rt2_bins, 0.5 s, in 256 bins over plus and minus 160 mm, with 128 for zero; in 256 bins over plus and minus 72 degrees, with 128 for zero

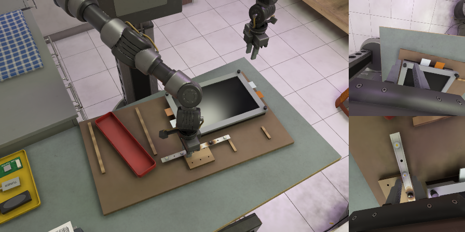R 653 -36 42, 0 0 -100, -100 2 0, 27. L 390 378 149, 0 0 -100, 100 -2 0, 30. Base. Camera 1171 -296 1053, -55 22 -81, 39 92 -1

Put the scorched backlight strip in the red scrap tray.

0 128 127 128 128 128 128 250 128 128 128 128 128 128 184 128 128 128
